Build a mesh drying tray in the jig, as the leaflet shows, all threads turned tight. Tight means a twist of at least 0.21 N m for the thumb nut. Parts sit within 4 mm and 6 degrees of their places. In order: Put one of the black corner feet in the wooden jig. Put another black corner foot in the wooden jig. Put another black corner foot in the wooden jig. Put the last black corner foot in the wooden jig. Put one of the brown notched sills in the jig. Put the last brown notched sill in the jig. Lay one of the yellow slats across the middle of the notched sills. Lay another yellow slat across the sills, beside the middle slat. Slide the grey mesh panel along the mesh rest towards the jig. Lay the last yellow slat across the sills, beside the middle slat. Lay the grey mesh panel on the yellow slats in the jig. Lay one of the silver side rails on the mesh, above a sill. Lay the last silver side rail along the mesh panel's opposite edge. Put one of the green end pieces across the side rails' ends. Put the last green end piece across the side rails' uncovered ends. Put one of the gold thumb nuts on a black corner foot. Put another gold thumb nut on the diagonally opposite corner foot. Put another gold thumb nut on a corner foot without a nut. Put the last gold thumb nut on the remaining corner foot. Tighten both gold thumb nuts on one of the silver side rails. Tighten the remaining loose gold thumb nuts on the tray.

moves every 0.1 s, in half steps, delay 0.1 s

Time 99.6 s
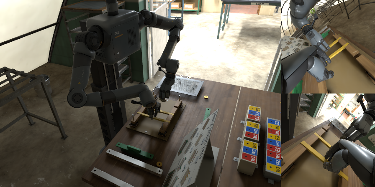C535 R502705490499600496540504592009t517532623i525558625m506557624r486543556e411638450 L523694520500600499544501590025t517474623i525432625m506432624r487460567e551609621

hold
Lt500502501i500498501m500501500
Lt499511502i501488502m500509494
Lt499524502i502475502m500521476
Lt501529499i503472499m500521461
Lt501528496i503476496m500512465
Lm500504478
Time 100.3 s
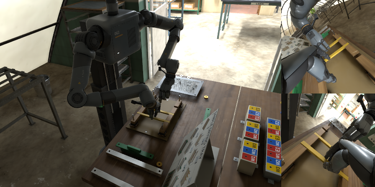C535 R502705490499600496540504592009t517532623i525558625m506557624r486543556e411638450 L523694520500600499544501590048t516495626i528408627m506453600r487460567e551609621

Lm500502491
Li500498500m500501494
Lm500500496
hold
Rt501509498i500496499m500496499
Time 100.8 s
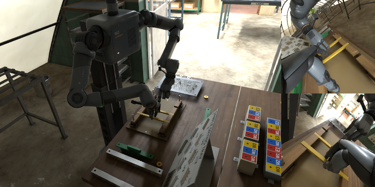C535 R502705490499600496540504592009t517532623i525558625m506557624r486543556e411638450 L523694520500600499544501590071t517513622i529394623m506457576r487460567e551609621

Rt500502500i500499500m500499500
R500498500t500499500i500501500m500501500
R500496500t500499500i500501500
Rt500498499i500502499m500502499
R500496500t500498500i500503500m500503500
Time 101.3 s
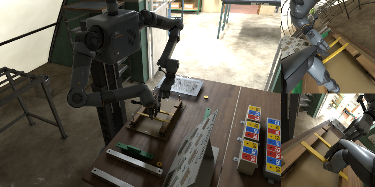C535 R502704490499600496540504592012t517530624i525560625m506559625r486543556e411638450 L523694520500600499544501590071t517513622i529395624m506457575r487460567e551609621

R500494500t500494500i501508500m500509500r500499503
R500490500t500496500r500499505
R496484497r500499505
R490474489502500499500r500499505
R480466477r500499505
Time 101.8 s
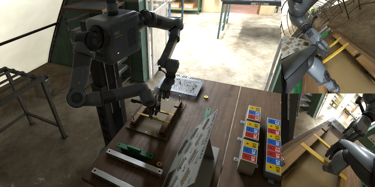C535 R502702489499600496540504592025t517525623i525567625m506567625r487542560e410637450 L523694520500600499544501590071t517513622i529395624m506457575r487460567e551609621

R465470455504500498500r500499504e459470485
R456480442504498500500r500499503e453464485
R457488445504498500500
R468492458
R480498472
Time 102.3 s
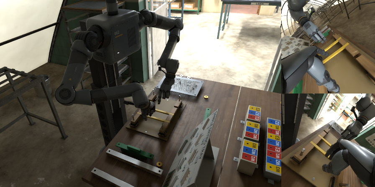C535 R493695478500600500539500592026t517525623i525568625m506568625r487540566e400629446 L523693520500600499544501590071t517513622i529395624m506457575r487460567e551609621

R490500485502500499500
R495500494
hold
hold
hold
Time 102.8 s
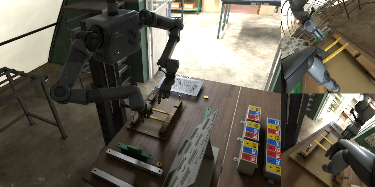C535 R489695474501600501539499592026t517525623i525568625m506568625r487540566e397626445 L523694520500600499544501590071t517513622i529395624m506457575r487460567e551609621

B500500505
B500500517
B500500534
L502500504 B500500550
R504500503 B500500561
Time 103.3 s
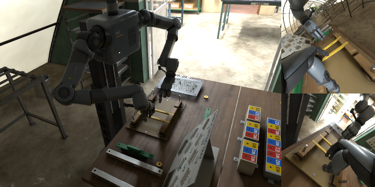C535 R494695477501600501533499594026t517525623i525568625m506568625r487540566e402626443 L524693525500600499538501592071t517513622i529395624m506457575r487460567e547609626

B500500567
B500500569
B500500566
B500500559
B500500548
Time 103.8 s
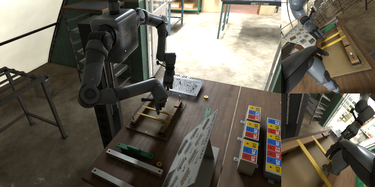C535 R512695492501600501509499600026t517525623i525568625m506568625r487540566e430626436 L529694546500600499514501599071t517513622i529395624m506457575r487460567e526609649

B500500533
B500500517
R498500496 L498500496
hold
hold
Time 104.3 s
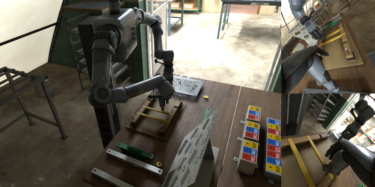C535 R517695498500600501500499600026t517525623i525568625m506568625r487540566e443626435 L529694554500600499506501600071t517513622i529395624m506457575r487460567e515609658

hold
hold
hold
hold
L500492500t500492502i500504501
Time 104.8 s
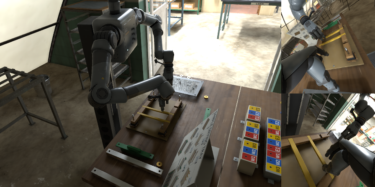C535 R517695498500600501501499600026t517525623i525568625m506568625r487540566e443626435 L529694553500600499506501600071t517513622i529395624m506457575r487460567e516609657

L500480500
L500466500i500504501
L500456500t500497501i500502501
L500462500t500494501i500506501m500500498r500500499
L498476501t500499500i500502500m500500499r500499500
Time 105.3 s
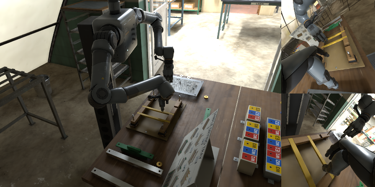C535 R517695498500600501501499600026t517525623i525568625m506568625r487540566e443626435 L529686553501600499506501600060t517505624i528400625m506457575r487460567e516605659

Lt500498500i500501500
L500496500t500494501i500505501m500500499r500500499
Lt499500500i500500499m500500501r500501500
Lt500496501i500504501m500500499r500500499
Lt500493501i500507501m500500497r500500497
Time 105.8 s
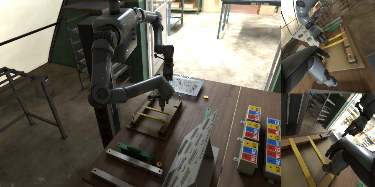C535 R517695498500600501500499600026t517525623i525568625m506568625r487540566e443626435 L529684553500600499506501600053t517500624i528405626m506457574r487460566e516603659

L504500498t500504499i500499499m500500501r500500501
L513502496500496500500
L526504494498492501500e495518498
L539504494497488499500i500497500e487528497
L553502494497484499500e487532495
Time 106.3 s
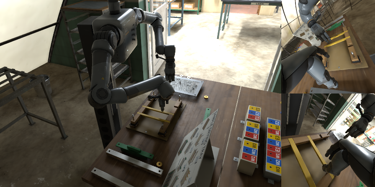C535 R517695498501600501500499600026t517525623i525568625m506568625r487540566e443626435 L532684553500600499503501600056t517503624i528404625m506457575r487460567e516605659

L565502497496480502500e483538493
L576504501495474503500e476548492
L583504510494468505500e470550493
L588506526493464508500e462552492
L593508544491460509500e456552493
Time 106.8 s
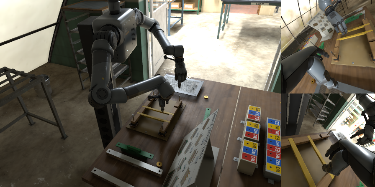C535 R517695498500600501500499600026t517525623i525568625m506568625r487540566e443626435 L553685553497600493478506597058t517504624i528403625m506457575r487460567e511616657

L589514563490456512500e449552492
L581520583492454515500e444550490
L570526602491450518500e439546490
L555532616489450519500e436540491
L537536625489452519500e435534490
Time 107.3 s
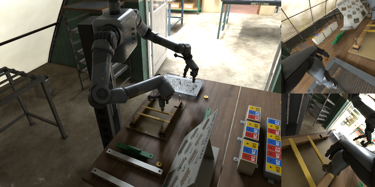C535 R517695498500600501500499600026t517525623i525568625m506568625r487540566e443626435 L575690575488597481438508578058t517504624i528403625m506457575r487460567e497629655

L519538629489454519500e437528489
L503540623491458518500e442522491
L491538614493462517500e449518492
L485530596494468514500e456512493
L482524578495474512500e466508494
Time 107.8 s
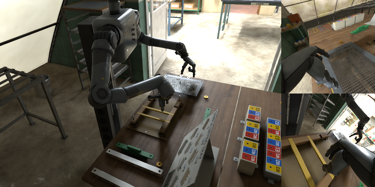C535 R517695498500600501500499600026t517525623i525568625m506568625r487540566e443626435 L577700608482592465412501547058t517504624i528403625m506457575r487460567e480636652

L485518552495482507500e476504496
L492510529497492504500e487502497
L496502511501498502500
hold
hold
